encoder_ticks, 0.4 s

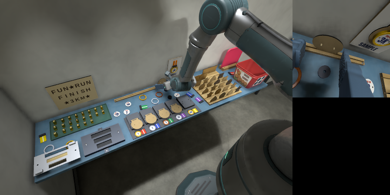R joints 11 70 101 21 -43 163, 684 -193 38, 68 -39 -62, -36 -92 17, 72. Torso joints 211. Base. Camera 195 440 733, 51 -46 -73, -67 -74 0
2177,2840,3201,2288,1556,3903,72,211,0,0,2048

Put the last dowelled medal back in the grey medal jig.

2177,2845,3190,2289,1563,3901,72,211,0,0,2048
